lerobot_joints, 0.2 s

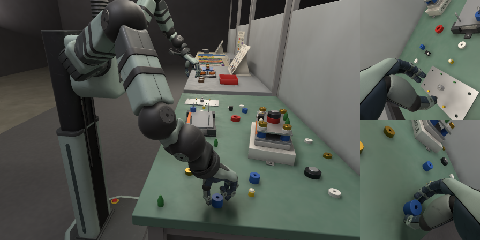R joints 122 35 -30 81 -48 -18 -55, 498 -439 874, -1 0 -100, 82 57 -1, 35, tips 13 16 104, 20 63 105, 5 63 105, -9 34 56. L joints 161 15 -56 127 -46 -14 -58, 374 389 1015, 1 -1 -100, -94 34 -1, 38, tips 13 -14 105, 20 -64 106, 5 -65 105, -8 -34 55. Torso joints 723. Base. Camera 459 -885 1248, -11 92 -37, 99 12 1
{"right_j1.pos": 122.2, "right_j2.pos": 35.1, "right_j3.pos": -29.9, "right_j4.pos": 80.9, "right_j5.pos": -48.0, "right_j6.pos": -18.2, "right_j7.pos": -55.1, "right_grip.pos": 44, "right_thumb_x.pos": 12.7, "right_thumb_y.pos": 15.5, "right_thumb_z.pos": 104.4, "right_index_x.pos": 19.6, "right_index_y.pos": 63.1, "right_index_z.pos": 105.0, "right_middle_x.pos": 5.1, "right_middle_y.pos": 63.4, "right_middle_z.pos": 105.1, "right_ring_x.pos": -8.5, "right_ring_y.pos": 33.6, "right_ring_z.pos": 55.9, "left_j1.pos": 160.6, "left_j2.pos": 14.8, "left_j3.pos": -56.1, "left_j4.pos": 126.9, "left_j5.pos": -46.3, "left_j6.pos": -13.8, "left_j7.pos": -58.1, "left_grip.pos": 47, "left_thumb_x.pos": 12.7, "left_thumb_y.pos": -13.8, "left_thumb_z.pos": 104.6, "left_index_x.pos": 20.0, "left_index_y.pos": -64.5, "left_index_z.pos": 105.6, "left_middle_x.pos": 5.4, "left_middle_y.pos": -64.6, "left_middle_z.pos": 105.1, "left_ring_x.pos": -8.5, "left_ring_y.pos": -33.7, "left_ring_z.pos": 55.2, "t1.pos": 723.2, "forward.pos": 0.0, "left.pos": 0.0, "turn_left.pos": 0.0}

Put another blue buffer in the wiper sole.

{"right_j1.pos": 121.7, "right_j2.pos": 35.4, "right_j3.pos": -29.6, "right_j4.pos": 80.4, "right_j5.pos": -48.0, "right_j6.pos": -18.1, "right_j7.pos": -55.2, "right_grip.pos": 31, "right_thumb_x.pos": 12.6, "right_thumb_y.pos": 21.1, "right_thumb_z.pos": 104.4, "right_index_x.pos": 19.6, "right_index_y.pos": 59.1, "right_index_z.pos": 105.0, "right_middle_x.pos": 5.1, "right_middle_y.pos": 59.4, "right_middle_z.pos": 105.1, "right_ring_x.pos": -8.5, "right_ring_y.pos": 33.7, "right_ring_z.pos": 56.3, "left_j1.pos": 160.7, "left_j2.pos": 14.9, "left_j3.pos": -56.2, "left_j4.pos": 126.9, "left_j5.pos": -46.3, "left_j6.pos": -13.8, "left_j7.pos": -58.2, "left_grip.pos": 48, "left_thumb_x.pos": 12.7, "left_thumb_y.pos": -13.9, "left_thumb_z.pos": 104.6, "left_index_x.pos": 20.0, "left_index_y.pos": -64.5, "left_index_z.pos": 105.5, "left_middle_x.pos": 5.4, "left_middle_y.pos": -64.0, "left_middle_z.pos": 105.1, "left_ring_x.pos": -8.5, "left_ring_y.pos": -33.9, "left_ring_z.pos": 54.8, "t1.pos": 723.2, "forward.pos": -0.2, "left.pos": -0.1, "turn_left.pos": 0.0}
